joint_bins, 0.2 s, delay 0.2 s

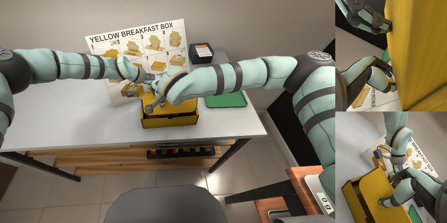R joints 83 40 -77 118 68 -92 107, 456 2 1003, 12 0 -99, 92 36 11, 48, tips 14 8 105, 17 69 106, 3 68 105. L joints 93 36 -108 73 -25 22 92, 574 1 928, 23 -16 -96, -12 97 -19, 25, tips 11 -21 105, 18 -58 105, 3 -58 105. Torso joints 284. Base. Camera 113 -5 1402, 58 -4 -81, -7 -100 1

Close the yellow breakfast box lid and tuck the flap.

127 127 127 128 125 128 128 149 128 127 128 128 128 128 128 128 128 128 128 128 128 128 128 128 83 128 128 128 128 128 128 128 128 128 128 128 128 128
